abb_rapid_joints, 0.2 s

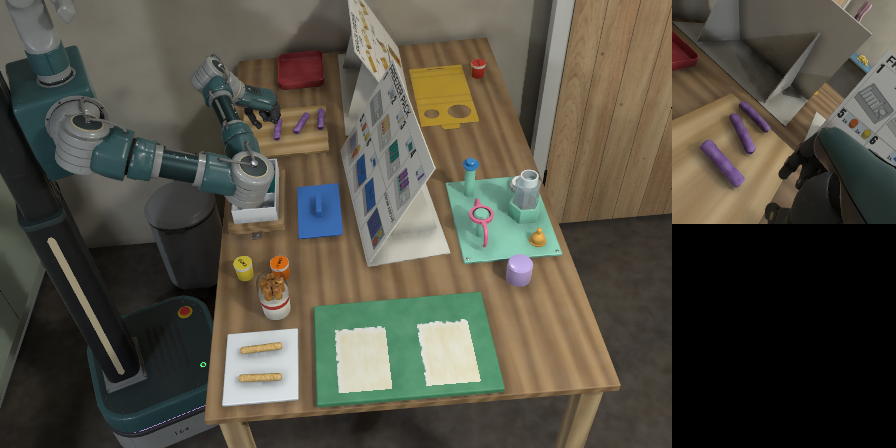R joints 64 20 -75 117 27 -104 88, 494 55 904, 7 6 -100, 99 -13 7, 16, tips 15 25 124, 15 69 125, 6 43 74, -10 40 66, -21 39 60. Torso joints 652. Base. Camera 161 -1414 1995, 22 67 -71, 92 -39 -8
MoveAbsJ [63.7,20.5,-74.9,116.7,27.4,-103.6,88.0], vmax, fine, tool0;
g_MoveTo 15.9;
Set_thumb [14.9,25.1,124.1];
Set_index [15.3,68.7,125.5];
Set_middle [6.3,43.4,74.0];
Set_ring [-10.1,40.5,65.7];
Set_little [-21.1,39.2,59.9];
Set_torso [652.5];
Set_base [0.0,0.0,0.0];

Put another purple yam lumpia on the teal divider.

MoveAbsJ [65.0,13.2,-75.4,107.9,28.1,-109.3,93.7], vmax, fine, tool0;
Set_thumb [15.0,25.1,124.1];
Set_index [15.2,68.9,125.4];
Set_middle [6.2,43.4,73.6];
Set_ring [-10.2,40.5,65.6];
Set_little [-21.6,39.4,59.3];
